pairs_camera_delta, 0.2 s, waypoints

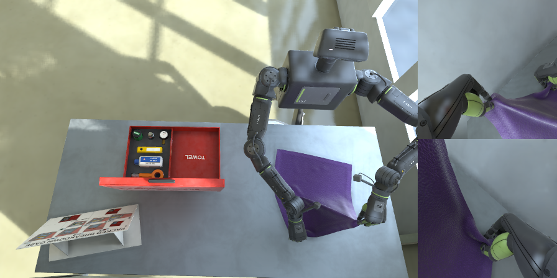R 420 448 1385, 9 38 92, 21 90 -39, 3, tips 14 32 124, 16 56 126, 6 43 74, -10 41 66, -21 39 59. L 620 336 1198, -8 60 80, 23 -77 60, 0, tips 15 -38 125, 16 -54 126, 7 -45 63, -10 -43 56, -22 -42 51. Base. Camera 2278, 2 -40 -92

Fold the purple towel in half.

R: position x=-2 y=+2 z=+10 rotation rx=+0.0 ry=-0.1 rz=+0.3 grip=-2 thumb thumb_x=+2 thumb_y=+6 thumb_z=-2 index index_x=+2 index_y=-11 index_z=-4 middle middle_x=+0 middle_y=+0 middle_z=-1 ring ring_x=+0 ring_y=+0 ring_z=+0 little little_x=+0 little_y=+0 little_z=+0 | L: position x=+0 y=+1 z=+0 rotation rx=+0.0 ry=+0.1 rz=+0.0 thumb thumb_x=+5 thumb_y=-38 thumb_z=-20 index index_x=+8 index_y=+36 index_z=-21 middle middle_x=+0 middle_y=+0 middle_z=+0 ring ring_x=+0 ring_y=+0 ring_z=+0 little little_x=+1 little_y=+1 little_z=+1 | base forward=+0 left=+0 turn_left=+0.0
